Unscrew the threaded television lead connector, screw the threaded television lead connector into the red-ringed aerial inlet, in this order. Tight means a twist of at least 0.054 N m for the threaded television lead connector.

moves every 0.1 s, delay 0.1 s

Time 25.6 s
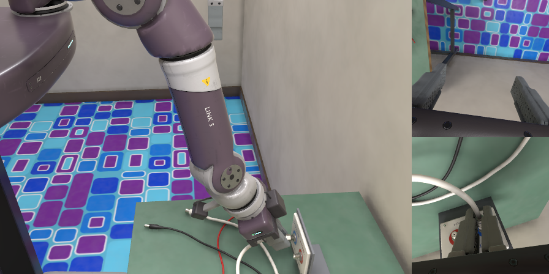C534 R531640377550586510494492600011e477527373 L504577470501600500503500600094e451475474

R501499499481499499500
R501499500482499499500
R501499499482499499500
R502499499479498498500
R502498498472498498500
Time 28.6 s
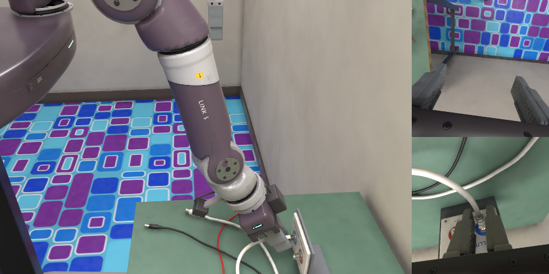C534 R532640377549585518494483598019e478527369 L504577470501600500503500600094e450475474

R498499503529500501500
R499498504538500502500
R497497504542499502500
R495497502536499502500
R496497501525499501496
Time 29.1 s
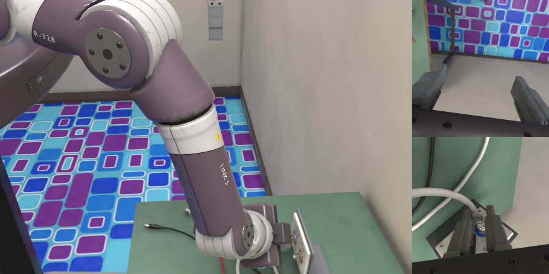C534 R531640378546561565496429570019e477543351 L504577469501600500503500600094e450475474

R498497501513499500500
R499498501505500500496
hold
R499499501500500499497
hold
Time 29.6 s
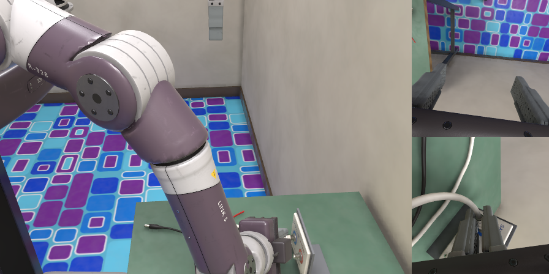C534 R531640378545553571496421561011e475548348 L504577469501600500503500600094e450475474

R499499501497500500500
R499500500490500500500
R500500500481500499500
R500501499473500498500
R501501499468500498500
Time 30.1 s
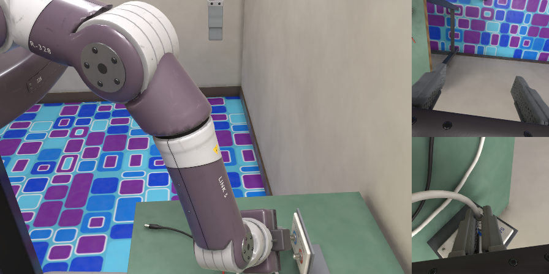C534 R531640378546566559495436576011e477541351 L504577469501600500503500600094e450475474

R501501498466499498500
R501500498468499498500
R501500498473499499500
R502499498477499499500
R502499498479499498500e485503528 Le500499500
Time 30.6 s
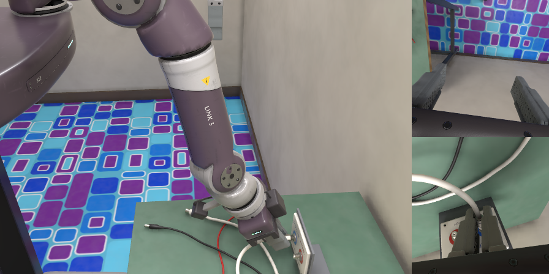C534 R531640377549586513494488599011e478527369 L504577470501600500503500600094e451475474

R501499499482499498500
R501499500484499499500
R501499500484499499500
R501499499481499499500
R502498498475499498500
